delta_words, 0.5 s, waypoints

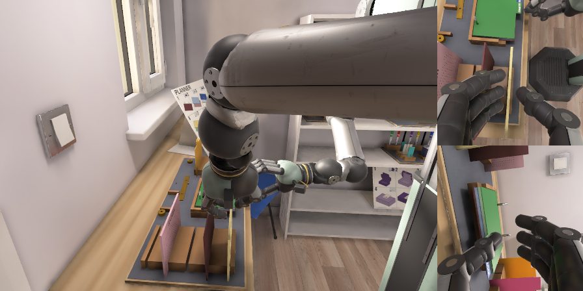R 82 376 644, -99 6 -12, -7 -100 3, 17, tips 0 -19 145, 23 16 146, 0 16 147, -23 16 147. L 24 304 439, 5 84 53, 100 0 -8, 13, tips 0 17 145, 23 -15 147, 0 -14 146, -23 -15 147. Base. Camera 455, 0 38 92, 100 0 0

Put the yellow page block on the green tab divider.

R left 4 up 4 away 4 tipnear 1 ccw 1 tipright 2 close 1t500500500i500500500m500501500r500500499 L down 4 near 4 tipnear 2 open 1t500501499m500499500r500499499 B500500500
